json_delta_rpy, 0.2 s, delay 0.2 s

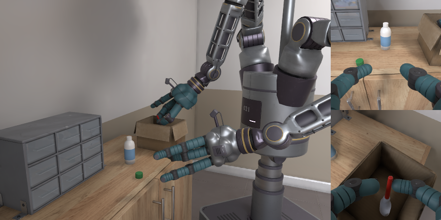R 640 -84 124, 66 -26 -70, -28 -96 9, 22, tips 0 -27 208, 37 161 210, 0 24 211, -37 163 207. L 666 228 90, 64 -71 -31, -74 -67 0, 60, tips 0 46 232, 37 -161 210, 0 -43 234, -37 -165 206. Camera 1031 1057 442, -35 -91 -21, -94 35 0

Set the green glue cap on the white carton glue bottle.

{"right": {"position": {"x": 0.7, "y": 0.3, "z": 18.2}, "grip": 0.20, "thumb": {"thumb_x": 0.0, "thumb_y": -1.5, "thumb_z": 0.0}, "middle": {"middle_x": 0.0, "middle_y": 1.5, "middle_z": 0.0}}}
